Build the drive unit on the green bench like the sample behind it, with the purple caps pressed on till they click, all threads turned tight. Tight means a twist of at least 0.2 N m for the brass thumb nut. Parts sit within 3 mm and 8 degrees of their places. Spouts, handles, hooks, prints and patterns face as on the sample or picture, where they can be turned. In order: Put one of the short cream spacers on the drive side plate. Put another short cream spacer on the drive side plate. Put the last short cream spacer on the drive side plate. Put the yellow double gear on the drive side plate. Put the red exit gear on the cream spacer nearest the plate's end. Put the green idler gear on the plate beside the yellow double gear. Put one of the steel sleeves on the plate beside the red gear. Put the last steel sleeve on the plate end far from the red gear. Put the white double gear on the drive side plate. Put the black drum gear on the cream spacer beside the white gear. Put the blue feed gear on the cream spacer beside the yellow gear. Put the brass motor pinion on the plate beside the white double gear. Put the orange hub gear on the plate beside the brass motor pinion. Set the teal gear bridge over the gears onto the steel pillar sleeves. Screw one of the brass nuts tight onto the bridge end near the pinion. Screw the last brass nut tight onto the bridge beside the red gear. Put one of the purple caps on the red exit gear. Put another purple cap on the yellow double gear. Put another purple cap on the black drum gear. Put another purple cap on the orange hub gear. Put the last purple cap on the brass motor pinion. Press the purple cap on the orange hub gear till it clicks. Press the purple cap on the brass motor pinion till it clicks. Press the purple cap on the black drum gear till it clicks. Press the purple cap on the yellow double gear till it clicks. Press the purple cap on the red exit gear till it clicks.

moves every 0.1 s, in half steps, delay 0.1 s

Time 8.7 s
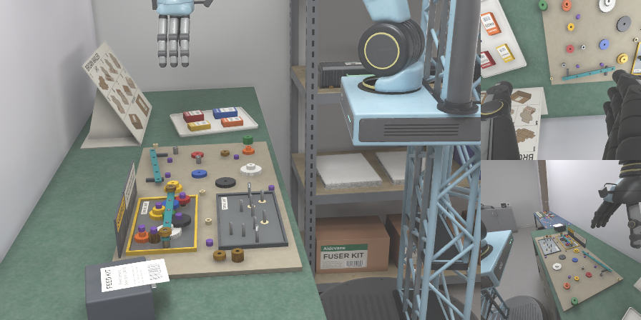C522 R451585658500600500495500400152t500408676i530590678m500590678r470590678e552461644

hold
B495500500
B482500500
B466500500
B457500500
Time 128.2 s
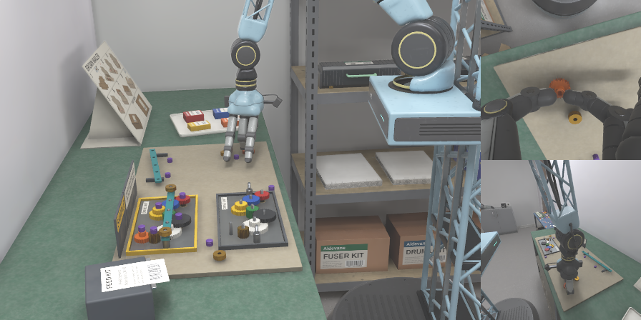C522 R497655653500600498478498402009t500481658i530619662m500513660r470619662e542479655

R500480494i500493505r500495504
R499472480i500494504r500495504
R499464456i500496503r500495503
R494460426
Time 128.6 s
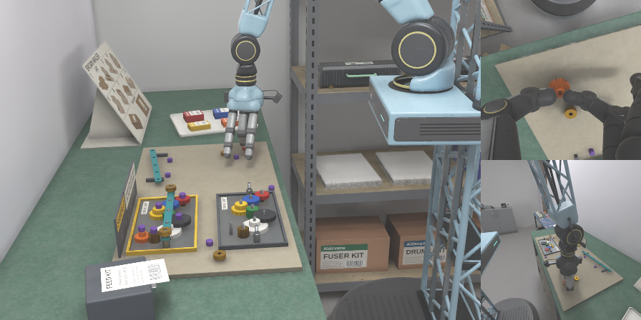C522 R497650650499600499478498402009t500481658i530611667m500513660r470614666e544477654

R492460399
R491466381r500497502
R491474373e505486420
R494484369
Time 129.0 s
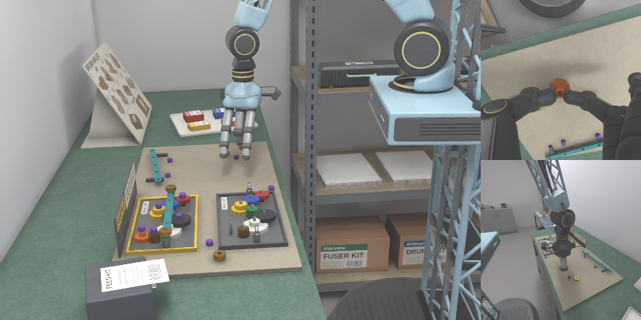C522 R495642628499600499478499403009t500481658i530609669m500513660r470610668e548472641

R492492367
R492496369
R492500369
R494500369
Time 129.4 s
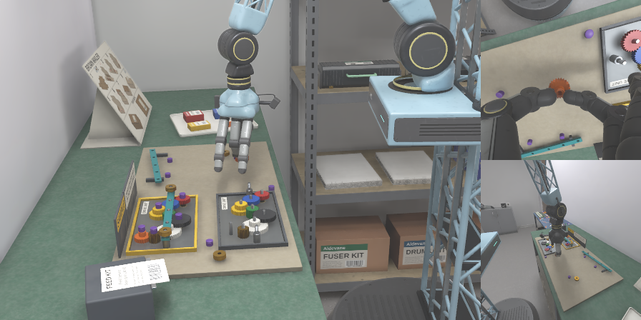C522 R493641601500600499478499403009t500481658i530609669m500513660r470609669e547471625

R492500369
R491500371
R492500369
R490500369
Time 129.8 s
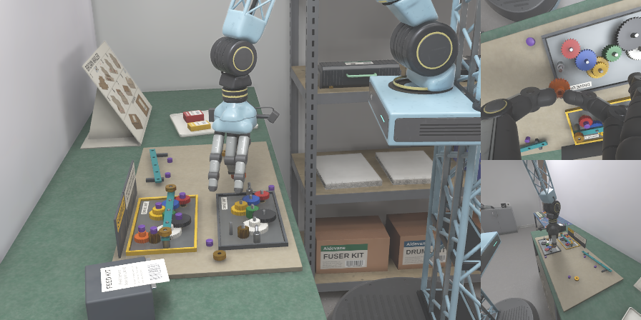C522 R492641573500600499478499403009t500481658i530609669m500513660r470609669e543474610

R492500369
R491500371
R491502377
R492504389
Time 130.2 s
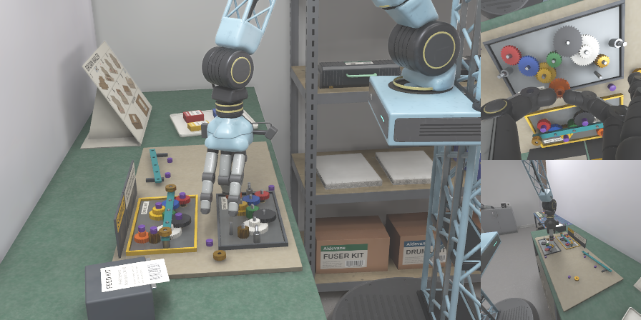C522 R490641545500600499478499403009t500481658i530609669m500513660r470609669e541479595

R495508414
R497506444
R498504472
R499502490
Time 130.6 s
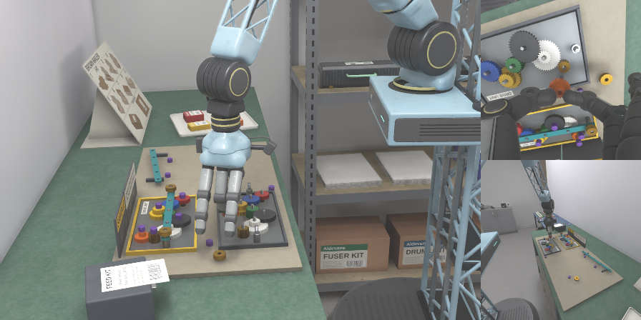C522 R489642529500600499478499402009t500481658i530609669m500513660r470609669e538484584

hold
hold
hold
hold
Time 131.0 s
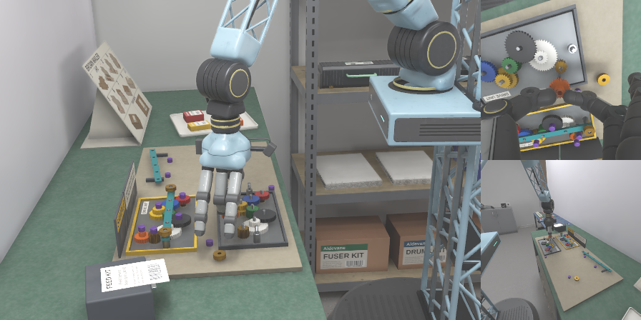C522 R489642528500600498478498402009t500481658i530609669m500513660r470609669e538484583

R500506502
R500512502
R500516502
R500514502
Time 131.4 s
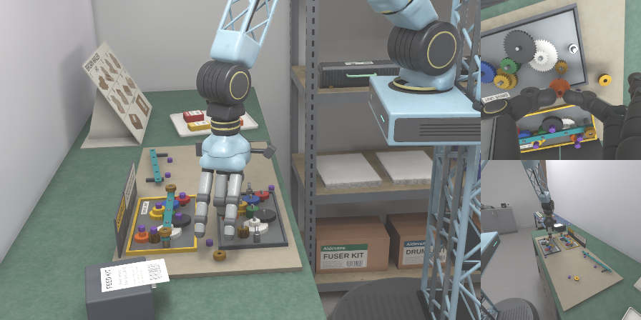C522 R489644528500600498478498402009t500481658i530609669m500513660r470609669e537485583

R500510502
R500508500
R500508500
R500510500
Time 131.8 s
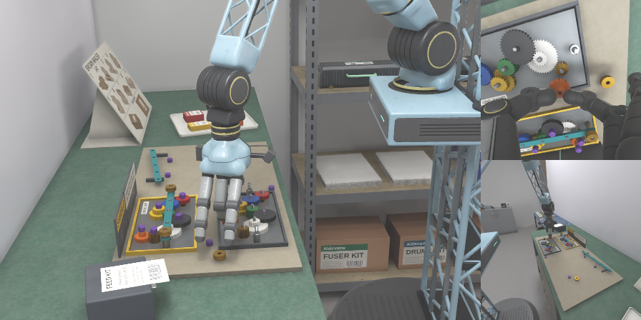C522 R489646528500600498478498402009t500481658i530609669m500513660r470609669e536486582

R500514500
R502520500
R502524500
R500524502
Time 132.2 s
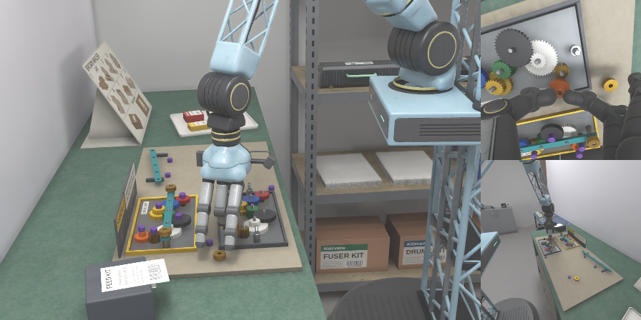C522 R489650528500600498478498403009t500481658i530609669m500513660r470609669e535488581

R500518502
R500510500
R500504500
hold
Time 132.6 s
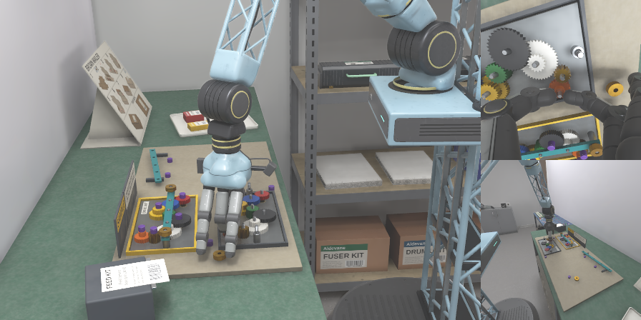C522 R489653528500600498478498402009t500481658i530609669m500513660r470609669e533490580

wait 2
Rt500501500m500498499
R500498500t500501500m500499500
R500496500t500499500m500501500
R500496500
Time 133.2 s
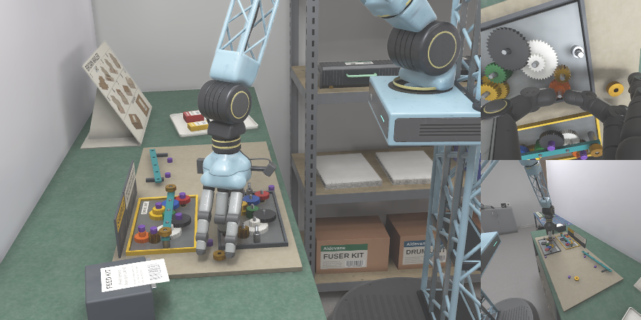C522 R489653528500600498478498402009t500481658i530609669m500513660r470609669e533490580

R500494500t500498500m500502500
R500490504t500496500i500507495m500506500r500507495
R501480514500504500500t500495500i500511492m500507500r500511492
R500470532500508500500i500512491m500506500r500512491
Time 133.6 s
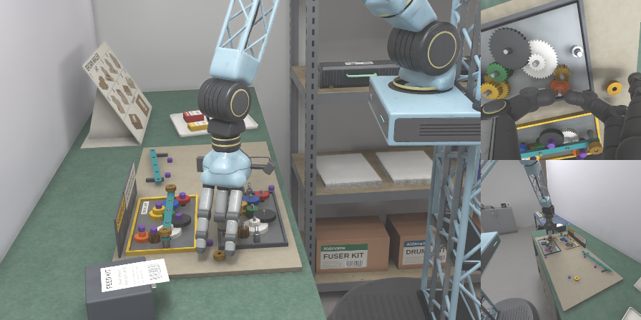C522 R489652528500600498478498402013t500479658i530611668m500516660r470610668e533489580

R498464562500514500500t500498500i500508493r500509493
R497464590500522500500i500505496r500506495
R493468614500528500500i500503497
R489474626500532500500r500502498
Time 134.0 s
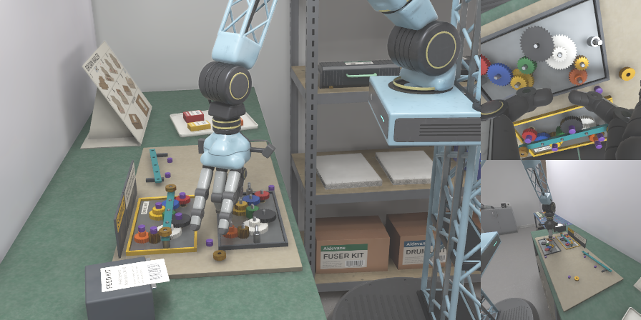C522 R488645540499600498468498405022t500476658i530623659m500522660r470622659e538483588

R485484629500534498500
R479492625500534498500i500504496
R469498620500534500500i500505496
R461500616502534500500
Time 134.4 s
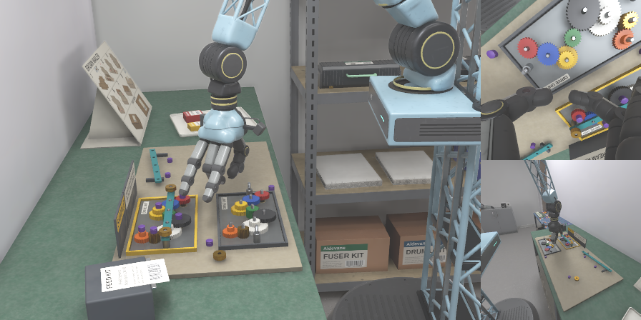C522 R485642567499600498446497416023t500476658i530620661m500522660r470624657e541477602

R452500609502534500500i500504496
R444500603500532500500i500501499
R432500596500532500500
R424502594500532500500
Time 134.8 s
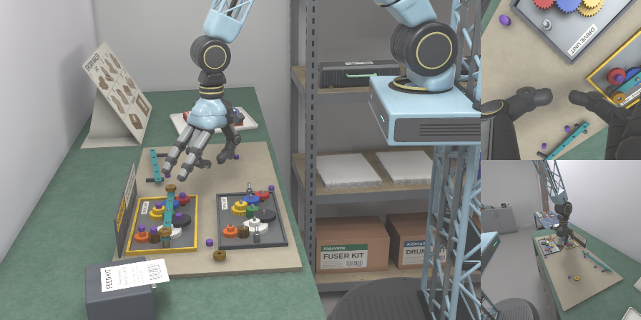C522 R475641590498600498427497432023t500476658i530624657m500522660r470624657e538477612

R415504587502534500500
R407506583502534502500
R399512578502534502500
R396520574500532502500
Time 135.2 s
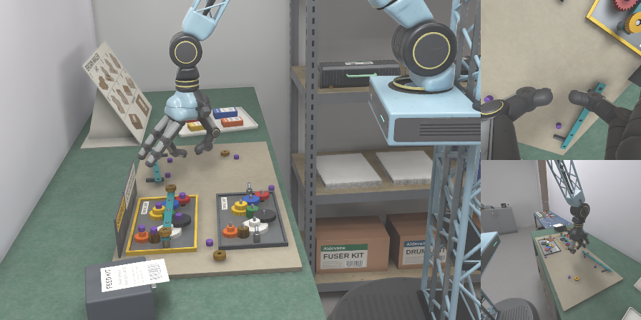C522 R458642609498600499412498452023t500476658i530625657m500522660r470624657e530483620

R400528566500530502500
R413530555500526502500
R438524538502518502500
R461516522502510502500
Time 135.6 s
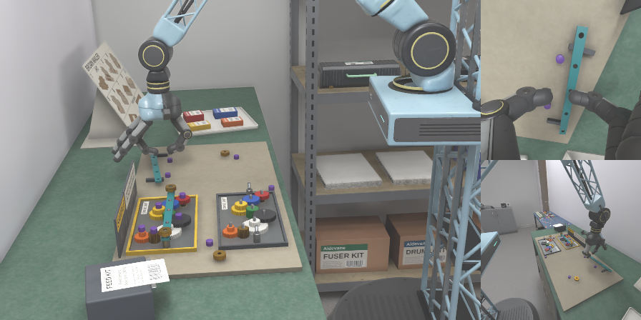C522 R437647623498600499404498472023t500476658i530625657m500522660r470624657e518495624

R484508507
hold
R502500500500500502500
hold
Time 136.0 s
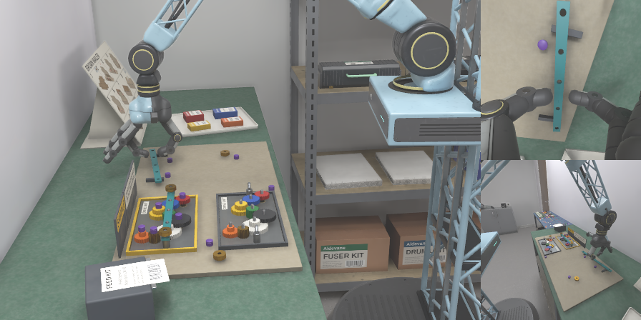C522 R431649626497600499403497477023t500476658i530624657m500522660r470624657e514499625

R500500500
R500506500
R502512500
R502520500
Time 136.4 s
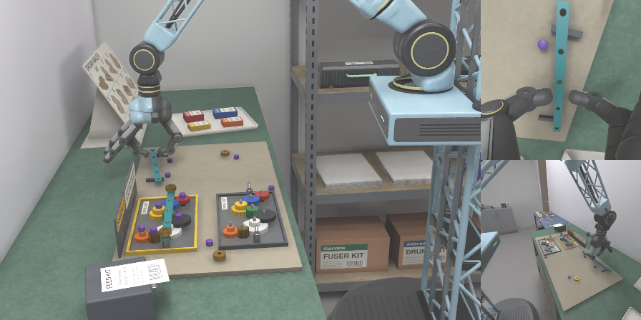C522 R431650626497600499403497477023t500476658i530625657m500522660r470624657e514499625

R500522500
R500522500
R500516500
R500510500
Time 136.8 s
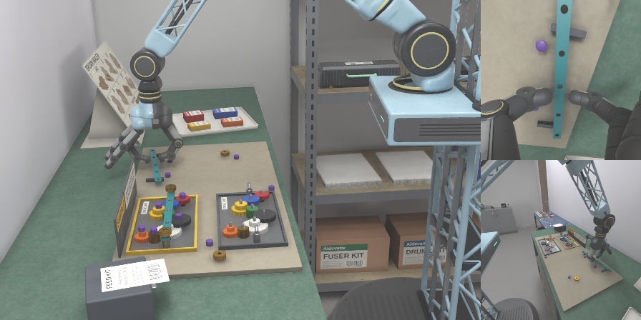C522 R432654626497600499403497477023t500476658i530625657m500522660r470624657e512501625

R500506500
hold
hold
hold
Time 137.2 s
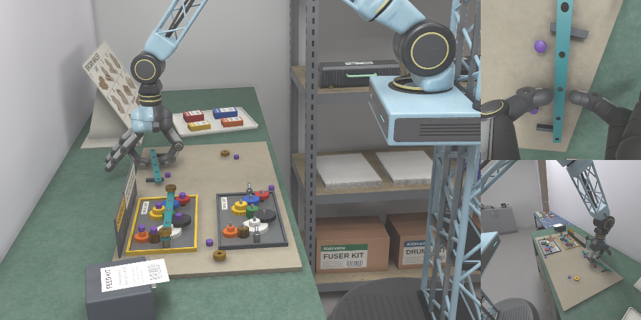C522 R432656626497600499403497477023t500476658i530625657m500522660r470624657e512502625

Rt500504500m500496500
Rt500505500m500495500
Rt500505500m500495500
Rt500504500m500495500
Rt500503500m500495500
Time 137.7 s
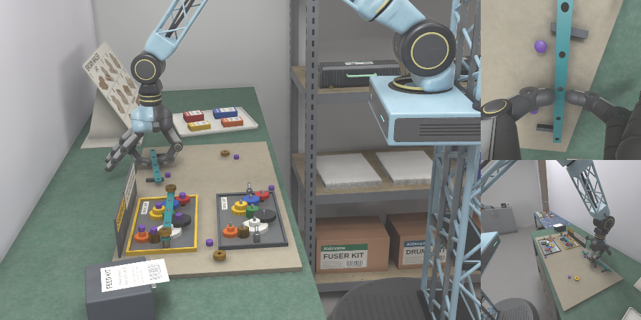C522 R432656626497600499403497477013t500480658i530624657m500517660r470624657e512502625

Rt500503500m500495500
Rt500499500m500499500
Rt500501499i500498502m500497498r500498502
Rt500502498i500494505m500495497r500494505
Ri500493506r500493506
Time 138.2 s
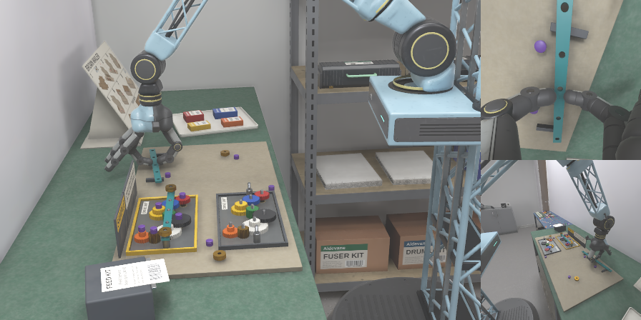C522 R432656626497600499403497477010t500481658i530624658m500514660r470623658e512502625

R500496500t500504498i500492506m500494497r500492506
R500490500i500492506r500492506
R504482496500496500500i500492506r500492506
R512472493500490500500i500492505r500492505
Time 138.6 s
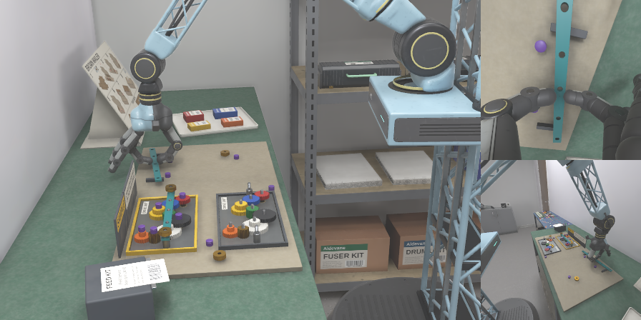C522 R432655626497600499403497477010t500481658i530614666m500514660r470614665e512501625

R527464484500476500500i500493505r500492505
R544460472500458500500i500495503r500492505
R560460461500444500500i500495503r500493504e544450505
R571464454498434500500i500498501e548450507
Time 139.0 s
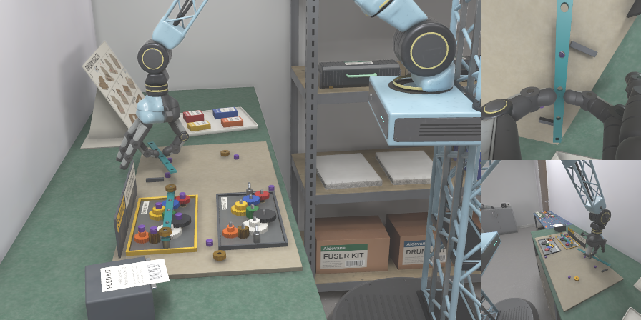C522 R439647622497600499411496455010t500481658i530606671m500514660r470604671e518495626

R575474448500428498500i500498501r500497502e543458511
R577486446500426498500e537466512
R573492446500428498500
R571496444498428498500i500498501
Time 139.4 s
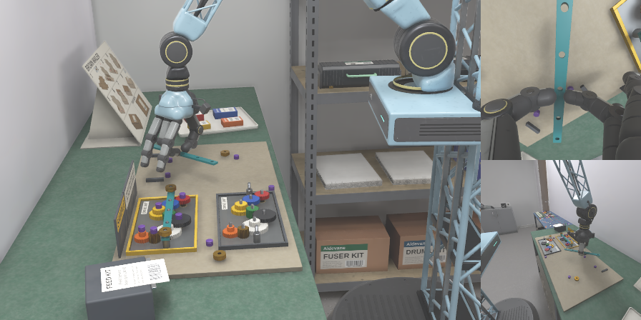C522 R455643611497600498446497416010t500481658i530603672m500514660r470601674e527485627

R569500442498428498500
R568500440500426500500
R564500436500426500500i500498501
R562498433498428498500
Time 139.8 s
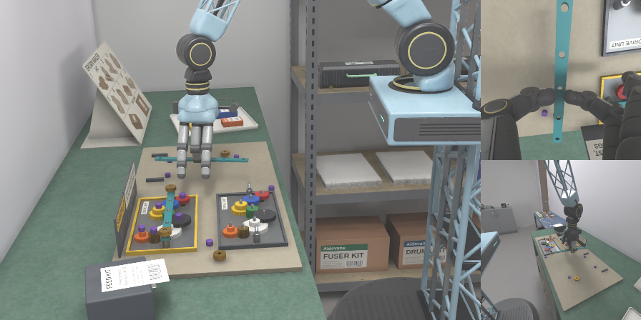C522 R469642599499600497497497400010t500481658i530602673m500514660r470600674e532481628

R556498433498428498500
R556500431500428498500
R554500425500428500500
R551500423498428500500
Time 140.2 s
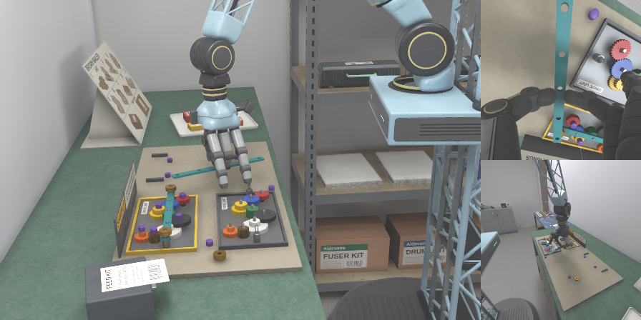C522 R482642584501600498549497413010t500481658i530601674m500514660r470600674e534480627

R549500423498428498500
R545500422500428498500
R543500418500426500500
R543498416498426500500
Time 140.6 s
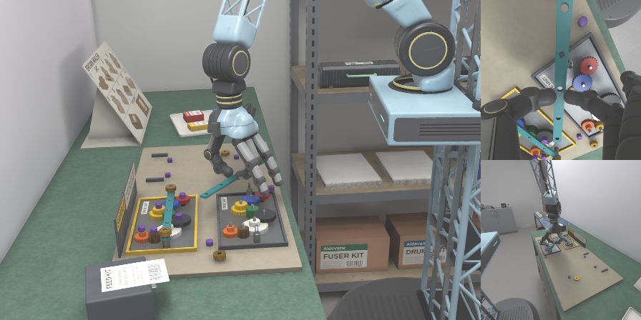C522 R491642567503600499587497451010t500481658i530601674m500514660r470600674e533481623

R539500420498432500500
R532504430498440500500
R527506443498452500500
R518508463498470500500
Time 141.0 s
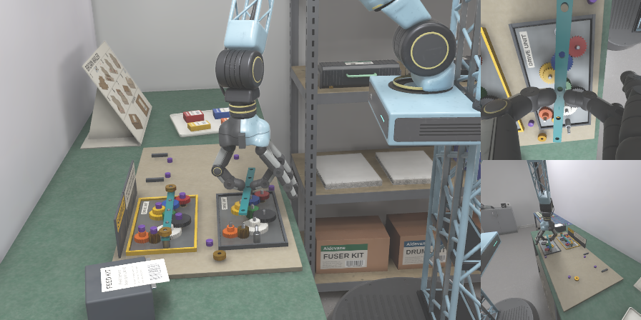C522 R499643551503600500600497497010t500481658i530601674m500514660r470600674e529484618

R509506480500484500500
hold
R502500500
hold
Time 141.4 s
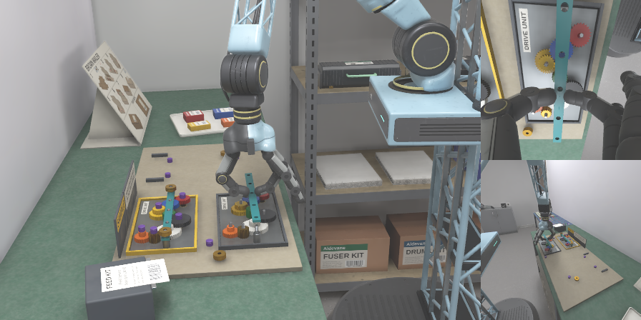C522 R501644548503600500600497508010t500481658i530601674m500514660r470600674e527486615

hold
R500506500
R500512502500498500500
R500516502
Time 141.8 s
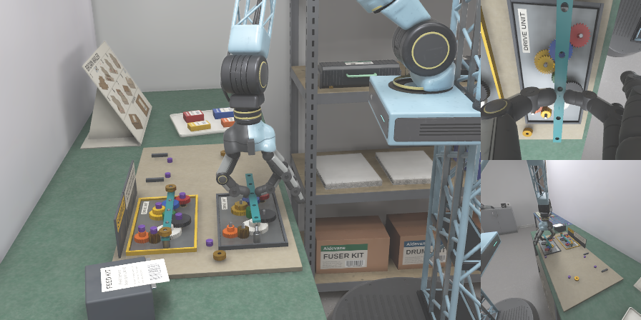C522 R501645548503600500600497508010t500481658i530601674m500514660r470600674e526486615

R500514500
R502510500
R502508500
R500506500
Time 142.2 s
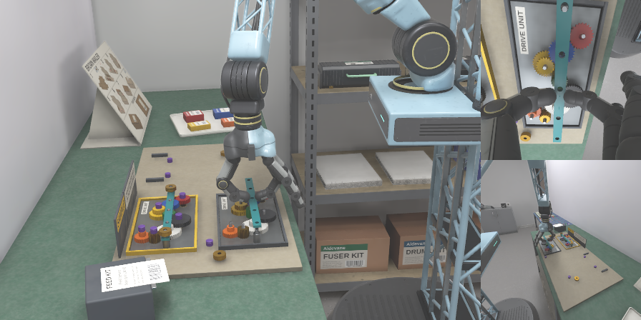C522 R501648548503600500600497509010t500481658i530601674m500514660r470600674e525488614

R500506500
R500508500
R500512500
R500514500
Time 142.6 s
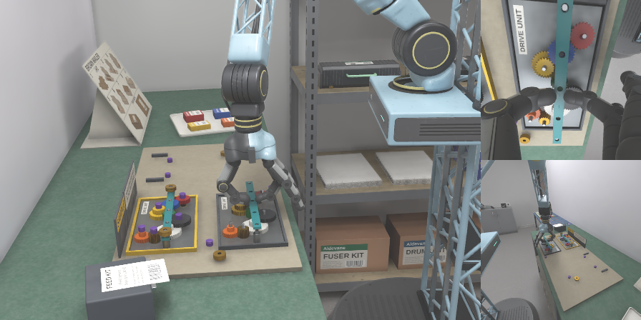C522 R501649548503600500600497509010t500481658i530601674m500514660r470600674e524489614

R500512500
R500508500
R500504500
R500502500
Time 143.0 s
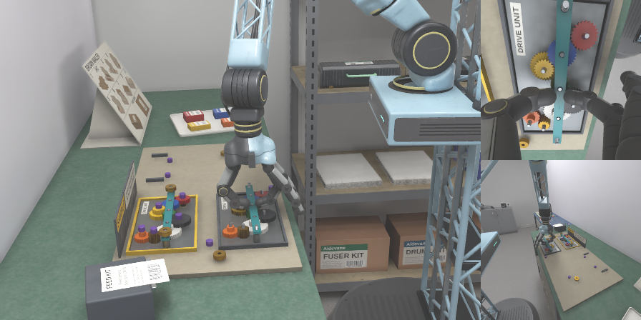C522 R501652548503600500600497509010t500481658i530601674m500514660r470600674e523490612

hold
hold
Rt500503498m500496498
Rt500501499m500499499
Rt500499500m500501500
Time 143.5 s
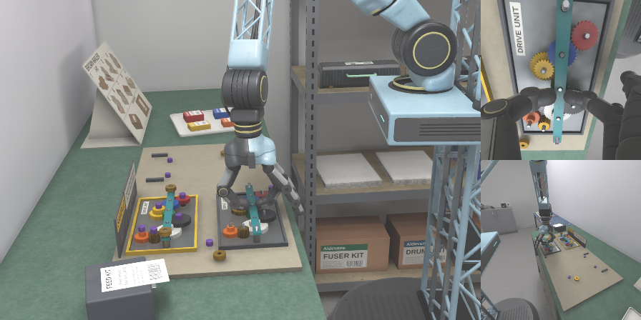C522 R501652548503600500600497509010t500481658i530601674m500514660r470600674e522490612

hold
Rt500498500m500501500
Rt500497500i500510494m500504500r500510494
Rt500499500i500516490r500516490
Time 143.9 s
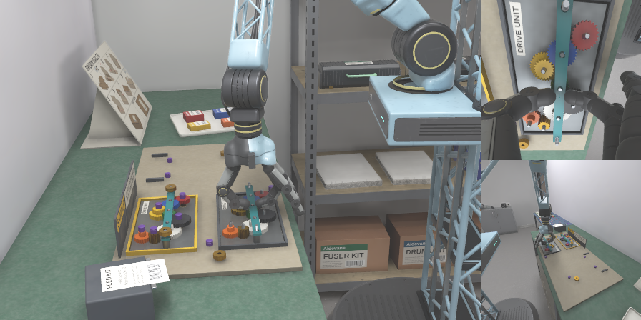C522 R501652548503600500600497509012t500480658i530601674m500515660r470601674e522490612

Ri500516489r500516489
Ri500514490r500514490
R502494500i500509492r500510492
R500488500i500506495
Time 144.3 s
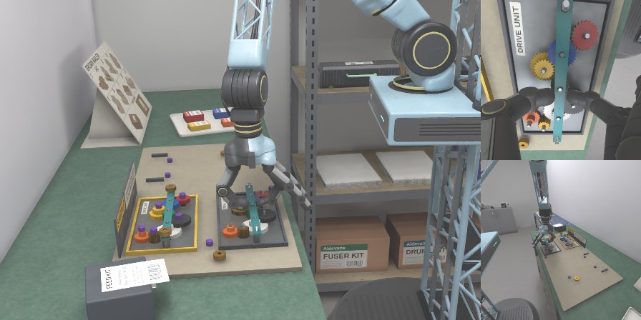C522 R501652548503600500600497509016t500479658i530620661m500518660r470620661e522490612

R496482492500502500500i500503497r500503497
R491478477
R481480455500504498500i500501499r500501499
R472484432500506500500
